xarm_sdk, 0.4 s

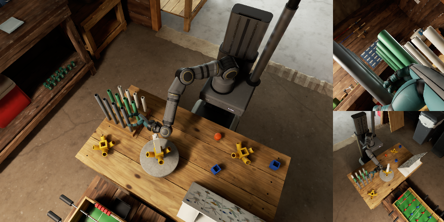R 568 -356 881, 71 -70 7, -70 -71 0, 35, tips 13 15 104, 18 63 105, 4 63 105. Base. Camera 918 120 1918, -42 -27 -87, -49 87 -3
arm.set_servo_cartesian([567.7, -356.2, 880.6, 1.7, -86.2, 133.8])
arm.set_gripper_position(370)
arm.move_thumb(12.9, 15.4, 104.3)
arm.move_index(18.0, 63.0, 105.0)
arm.move_middle(3.6, 63.3, 105.2)
base.move(0.0, 0.0, 0.0)

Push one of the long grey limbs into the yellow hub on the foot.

arm.set_servo_cartesian([567.8, -356.2, 880.2, 2.5, -86.2, 133.1])
arm.set_gripper_position(21)
arm.move_thumb(14.1, 33.1, 104.6)
arm.move_index(18.0, 47.8, 104.0)
arm.move_middle(3.7, 47.5, 104.7)
base.move(0.0, 0.1, 0.0)
